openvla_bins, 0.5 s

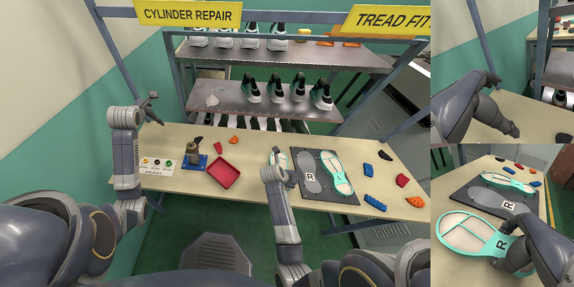R 328 158 710, 5 25 97, 99 9 -7, 50, tips 15 13 124, 24 79 125, 7 77 125, -10 41 58, -21 40 53. L -268 -130 641, 24 17 96, 62 73 -29, 96, tips 15 12 123, 21 -106 124, 4 -106 125, -13 -107 122, -28 -104 102. Base. Camera 1506, 0 -61 -79

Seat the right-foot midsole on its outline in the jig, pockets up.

186 108 104 128 128 128 93 128 128 129 128 128 128 128 128 128 127 129 128 128 129 127 128 128 128 128 128 128 255 128 128 128 128 128 128 128 128 128 128 128 128 128 128 128 128 128 128
